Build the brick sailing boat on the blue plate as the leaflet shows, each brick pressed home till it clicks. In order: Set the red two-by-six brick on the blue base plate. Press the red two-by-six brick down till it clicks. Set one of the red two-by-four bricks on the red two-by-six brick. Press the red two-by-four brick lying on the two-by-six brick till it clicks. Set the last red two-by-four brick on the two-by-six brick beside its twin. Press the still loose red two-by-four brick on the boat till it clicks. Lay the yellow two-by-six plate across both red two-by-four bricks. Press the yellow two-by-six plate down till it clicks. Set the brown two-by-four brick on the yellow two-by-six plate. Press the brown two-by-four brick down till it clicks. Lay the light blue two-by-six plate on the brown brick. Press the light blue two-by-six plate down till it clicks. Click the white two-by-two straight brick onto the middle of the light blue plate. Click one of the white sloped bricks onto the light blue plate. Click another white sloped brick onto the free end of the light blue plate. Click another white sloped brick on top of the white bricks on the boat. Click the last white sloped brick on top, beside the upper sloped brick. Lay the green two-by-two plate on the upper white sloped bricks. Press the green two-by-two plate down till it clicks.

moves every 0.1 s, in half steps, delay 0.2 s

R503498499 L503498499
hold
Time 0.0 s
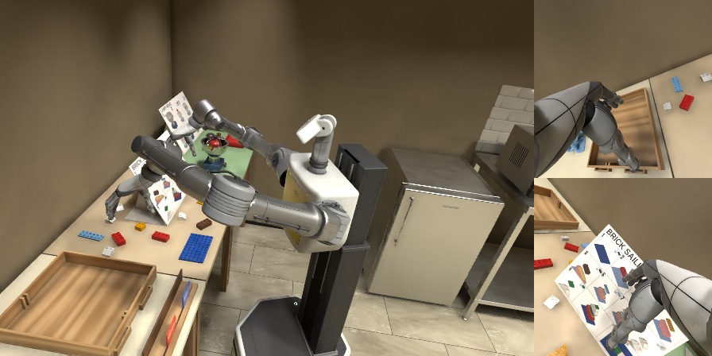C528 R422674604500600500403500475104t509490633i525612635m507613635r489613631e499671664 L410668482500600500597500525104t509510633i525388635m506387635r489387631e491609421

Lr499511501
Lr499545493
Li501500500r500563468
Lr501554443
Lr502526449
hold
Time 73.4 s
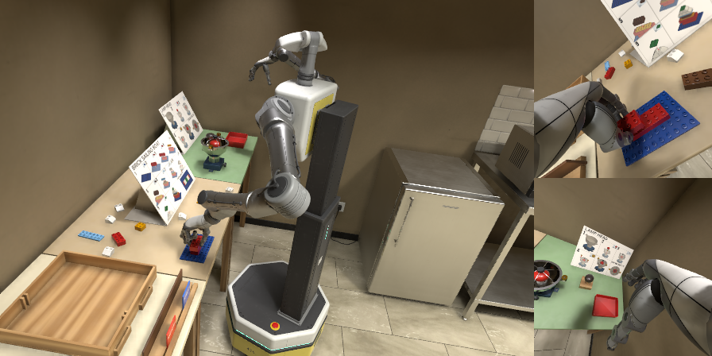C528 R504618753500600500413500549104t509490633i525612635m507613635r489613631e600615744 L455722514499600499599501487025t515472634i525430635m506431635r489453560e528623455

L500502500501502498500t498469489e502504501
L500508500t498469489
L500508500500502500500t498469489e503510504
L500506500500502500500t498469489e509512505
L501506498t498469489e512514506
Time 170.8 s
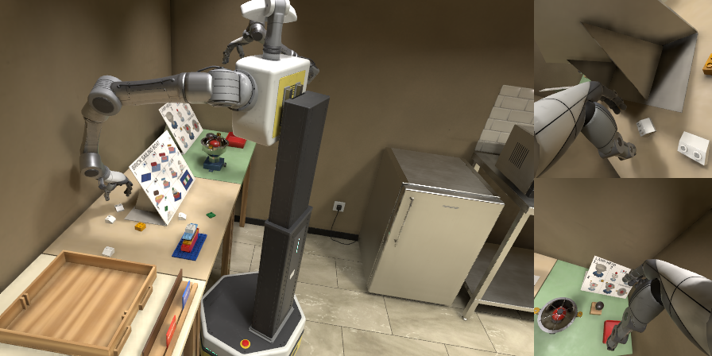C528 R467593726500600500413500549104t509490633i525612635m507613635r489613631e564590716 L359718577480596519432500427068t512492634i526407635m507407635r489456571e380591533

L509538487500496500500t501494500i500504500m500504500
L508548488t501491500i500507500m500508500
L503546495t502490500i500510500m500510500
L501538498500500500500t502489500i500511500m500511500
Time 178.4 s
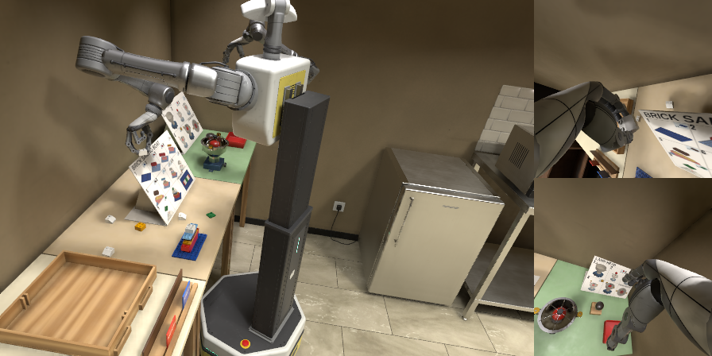C528 R467593726500600500413500549104t509490633i525612635m507613635r489613631e565590716 L393652563517596478580500561025t515471634i525430635m507429635r488454560e378559523

Lt501467487
Lt501467487e497526487
Lt501467487e497552476
Lt501467487e497568470
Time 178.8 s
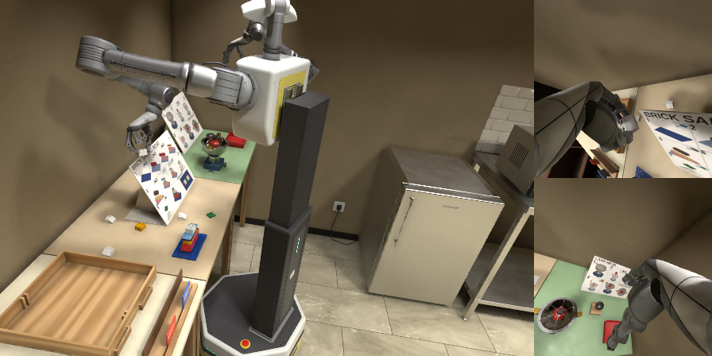C528 R467593726500600500413500549104t509490633i525612635m507613635r489613631e564590716 L393652563517596478580500560025t515471634i525430635m507429635r488454560e378561521

Lt500467487e498570468
Lt500467487e502572470
Lt500467487e504558479
Lt500467487
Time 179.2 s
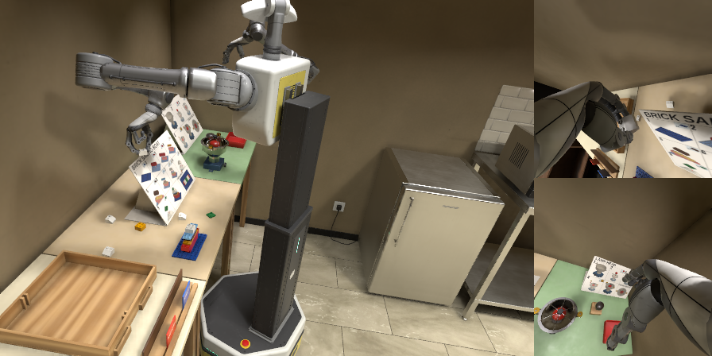C528 R467593726500600500413500549104t509490633i525612635m507613635r489613631e564590716 L393652563517596478580500560025t515471634i525430635m507429635r488454560e378575515

Lt500467487
Lt500467487
Lt500467487
Lt500467487
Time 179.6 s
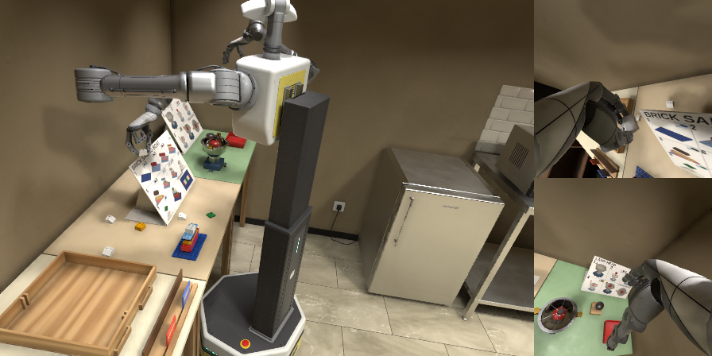C528 R467593726500600500413500549104t509490633i525612635m507613635r489613631e565590716 L393652563517596478580500560025t515471634i525430635m507429635r488454560e378578513

L511506492500502500500t500467487e498496504
L526518484500504500500t500467487e496490507
L544530475500508500500t500467487e497492514
L557538468500510500500t500467487e497490523
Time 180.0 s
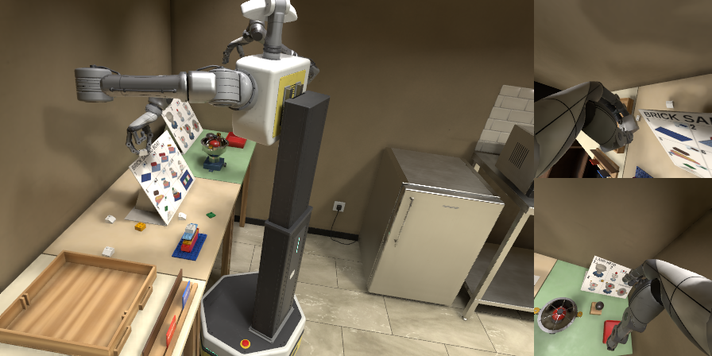C528 R467593726500600500413500549104t509490633i525612635m507613635r489613631e564590716 L394654562517596477580500560025t515471634i525430635m507429635r488454560e378578514

L571548462501512498500t500467487e496492534
L579556455501514498500t500467487e498496553
L584562453500516500500t500467487e500508576
L586562454500516500500t499467487e506526590
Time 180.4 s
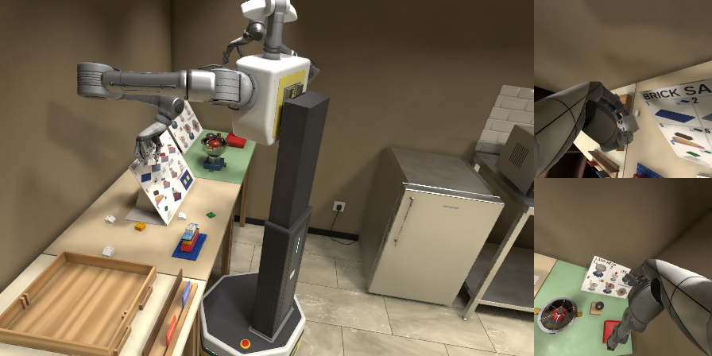C528 R467593726500600500413500549104t509490633i525612635m507613635r489613631e564590716 L407663556515596477585500553025t515471634i525430635m507429635r488454560e378577522

L587564452499518497500t499467487e513546594
L588564450499518497500t499467487e520572584
L587564452498520499500t499467487e526600567
L587566452500522500500t499467487e541618561
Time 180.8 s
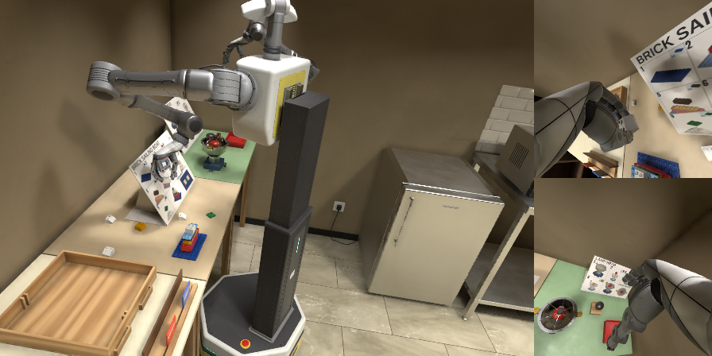C528 R467593726500600500413500549104t509490633i525612635m507613635r489613631e564590716 L424676546512596475591500542025t515471634i525430635m507429635r488454560e380586540

L584568453500524500500t499467487e554614575
L583570455500528500500t499467487e568618570
L567564465500532500500t499467487e565602553
L542552479500534500500t499467487
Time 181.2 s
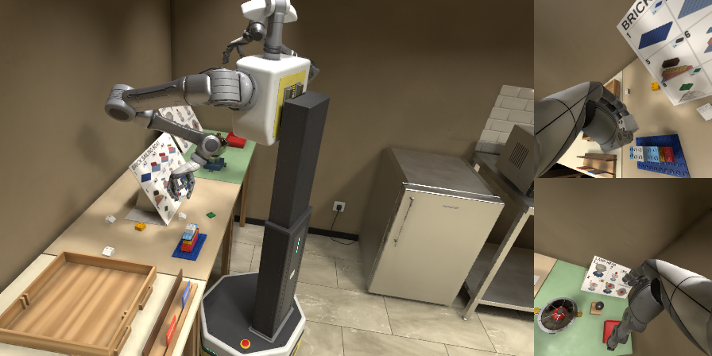C528 R467593726500600500413500549104t509490633i525612635m507613635r489613631e564590716 L440688538508596474596500529025t515471634i525430635m507429635r488454560e387605550

L520546488500534500500t499467487
L507544495500530500500t499467487
L502542496500522500500t499467487
L499540497500514500500t499467487e511518496
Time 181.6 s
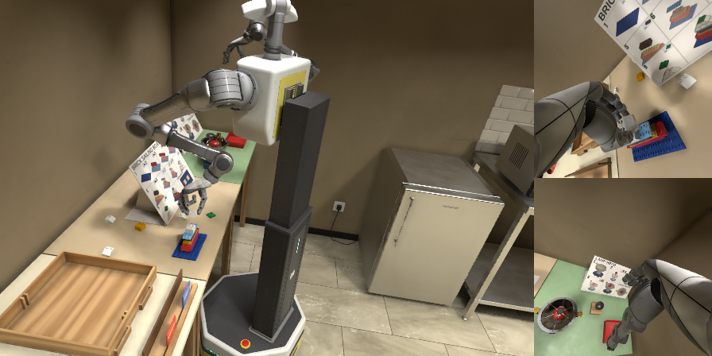C528 R468593726500600500413500549104t509490633i525612635m507613635r489613631e564590716 L449702533501596472600500503025t515471634i525430635m507429635r488454560e401624561

L501528498t499467487e501514485
L502512496t499467487e497506487
L502502496500500500500t498467487e497498496
Lt498467487
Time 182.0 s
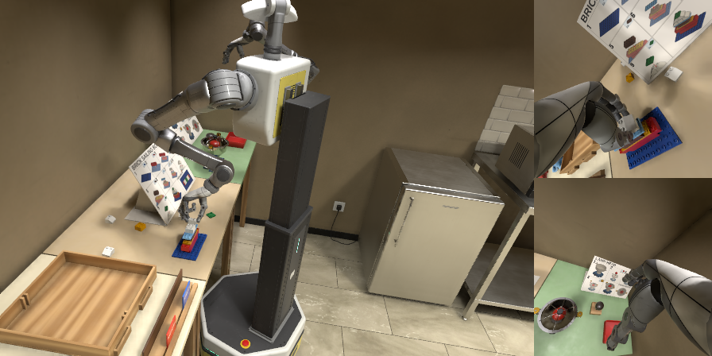C528 R467593726500600500413500549104t509490633i525612635m507613635r489613631e564590716 L449709533499596472600500494025t515471634i525430635m507429635r488454560e402627560

Lt498467487
L500502496500502500500t498467487
L499506493502506501500t498467487
L499508493t498467487
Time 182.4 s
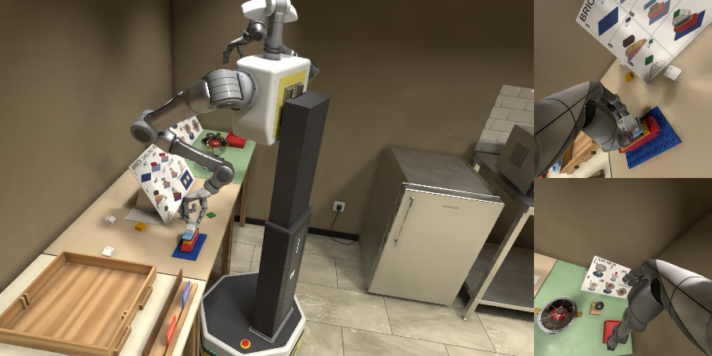C528 R467593726500600500413500549104t509490633i525612635m507613635r489613631e564590716 L449709533499596472600500494025t515471634i525430635m507429635r488454560e402627559

L501506494t498467487
L501506494t498467487i498517494
L502506496t498467487
L501504498t498467487
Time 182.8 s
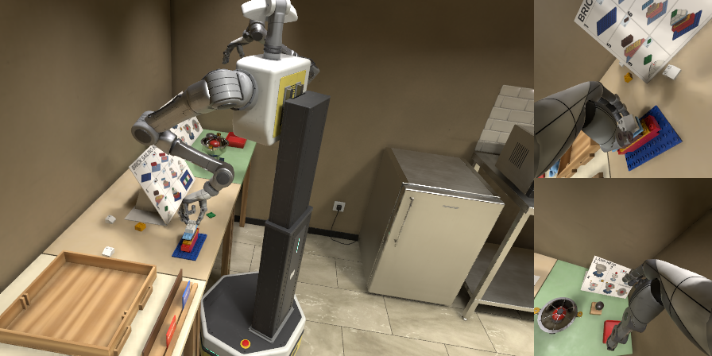C528 R467593726500600500413500549104t509490633i525612635m507613635r489613631e564590716 L449710532497596473600500491025t515471634i525430635m507429635r488454560e403628559

L501502498t498468487
Lt498468487
Lt498467487
Lt498467488m500516493
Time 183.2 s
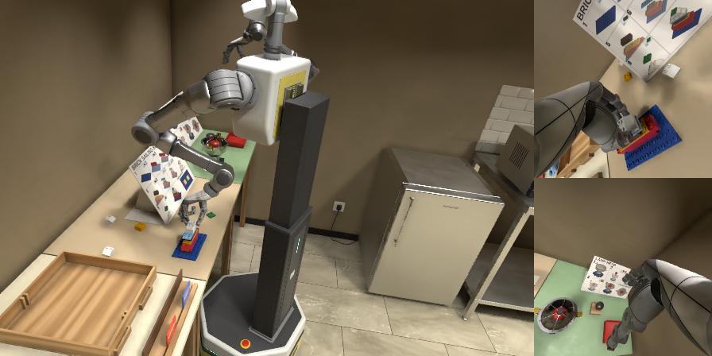C528 R467593726500600500413500549104t509490633i525612635m507613635r489613631e564590716 L449711532497596473600500491025t515471633i526430635m507429635r488454560e403628559

L502504496t498468488
L502510496t498468488
L501514498t498468488m498516494
L501516498t498468488
L501514498t498467488
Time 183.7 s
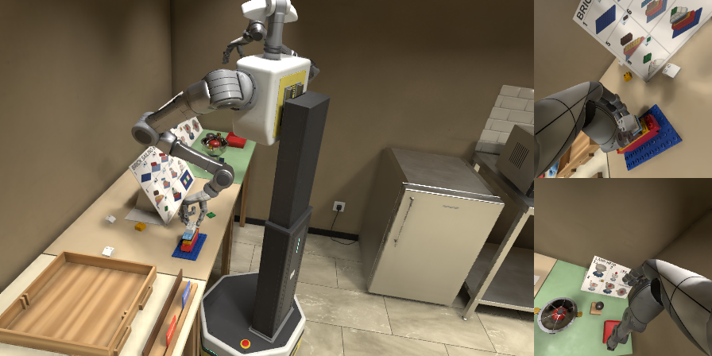C528 R467593726500600500413500549104t509490633i525612635m507613635r489613631e564590716 L449712532497596473600500491025t515471633i526430635m508429635r488454560e403628559

Lt498467487
Lt504465487i497518494m499517493
Lt504465487
Lt503466488i498517494
